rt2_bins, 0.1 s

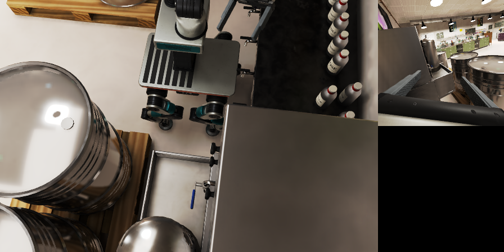R 230 -270 1322, -35 -92 -19, -86 39 -34, 128. Camera 208 -975 2332, -9 32 -94, 99 14 -4

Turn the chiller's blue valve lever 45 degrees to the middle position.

0 128 128 128 128 128 128 0
